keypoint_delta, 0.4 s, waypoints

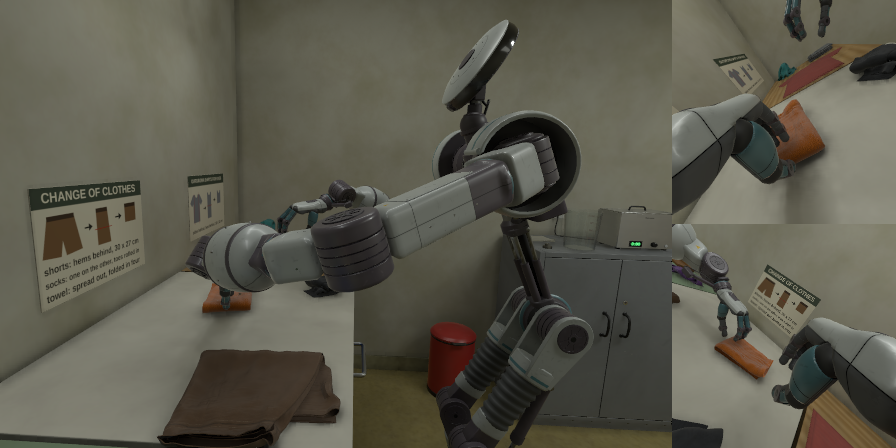R -149 266 1315, -39 91 -16, -84 -42 -34, 40, tips 22 28 153, 30 89 154, 6 89 154. L -314 400 1058, -6 94 34, 17 34 -92, 35, tips 21 -30 153, 30 -86 155, 6 -86 154. Base. Camera 1291, 0 16 99, 100 -2 0

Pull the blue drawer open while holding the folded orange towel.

R500500500497498498504502501t500500500i500500500m500501500 L499519504501501495501497504t500500500i500500500m500500500 B500500500
